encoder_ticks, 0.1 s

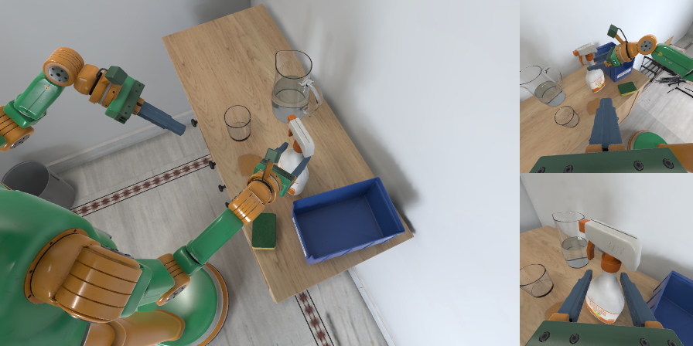R joints 1 -3 28 107 -163 48 -21, 469 -321 987, 86 -19 -48, -22 -98 -1, 52. L joints 47 15 -40 101 -110 79 -24, 381 -79 1099, 10 -77 -64, -99 -13 0, 0. Torso joints 920. Camera 117 -381 1673, 36 16 -92, 36 -93 -2
2064,2019,2369,3261,195,2592,1806,52,2582,2223,1592,3201,800,2943,1770,0,920

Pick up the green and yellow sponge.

2065,2019,2369,3258,195,2591,1806,52,2583,2222,1592,3198,800,2943,1768,0,920
